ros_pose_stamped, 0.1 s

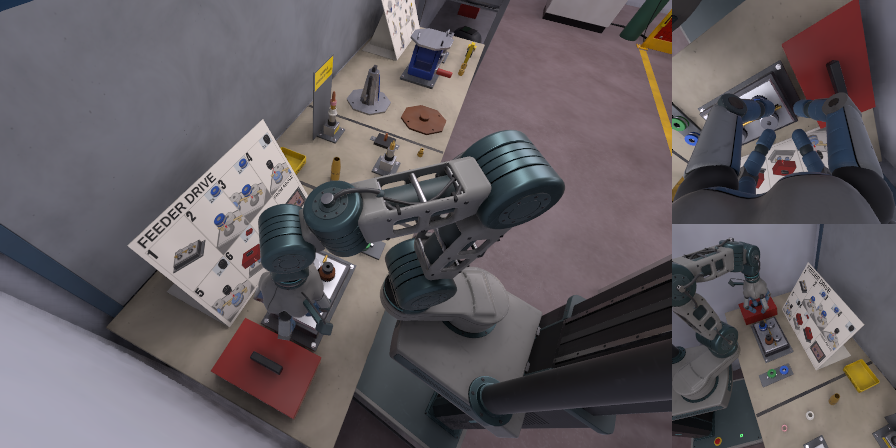R 363 281 930, 0 1 -100, 88 47 0, 41, tips 0 -30 158, 31 0 157, 0 30 157, -30 0 158. Base. Camera 209 423 1529, 28 -50 -82, -81 -59 7
pose: {position: {x: 0.3633, y: 0.2812, z: 0.9298}, orientation: {x: -0.515, y: -0.857, z: -0.004, w: 0.002}}
gripper: {position: 0.0410}
thumb: {thumb_x: 0.0000, thumb_y: -0.0302, thumb_z: 0.1578}
index: {index_x: 0.0307, index_y: 0.0000, index_z: 0.1570}
middle: {middle_x: 0.0000, middle_y: 0.0298, middle_z: 0.1571}
ring: {ring_x: -0.0302, ring_y: 0.0000, ring_z: 0.1576}
base: {forward: 0.0000, left: 0.0000, turn_left: 0.000}

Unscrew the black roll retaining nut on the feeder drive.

pose: {position: {x: 0.3672, y: 0.2339, z: 0.9297}, orientation: {x: -0.584, y: -0.812, z: 0.001, w: 0.002}}
gripper: {position: 0.0412}
thumb: {thumb_x: 0.0000, thumb_y: -0.0306, thumb_z: 0.1569}
index: {index_x: 0.0314, index_y: 0.0000, index_z: 0.1570}
middle: {middle_x: 0.0000, middle_y: 0.0305, middle_z: 0.1572}
ring: {ring_x: -0.0304, ring_y: 0.0000, ring_z: 0.1576}
